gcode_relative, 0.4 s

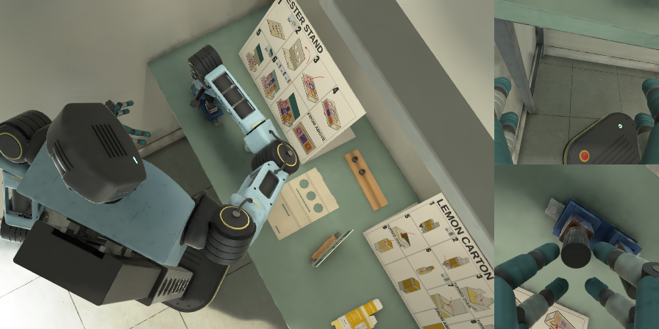R 446 11 900, 4 -1 -100, 6 100 0, 28, tips 19 -22 130, 19 22 131, -19 16 129, -19 -16 129. L 290 211 801, 54 -54 -64, -55 -81 21, 112, tips 19 66 131, 19 -66 131, -19 -66 131, -19 66 131. Base. Camera 5 -304 2177, 22 10 -97, 43 -90 0

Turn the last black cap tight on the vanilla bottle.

T1 G91 G1 X-2.0 Y8.3 Z-0.3 A0.0 B0.0 C28.7 S30.0
T1 M100 (middle) 0.0 2.1 -0.2
T1 M100 (ring) 0.0 -3.5 0.6
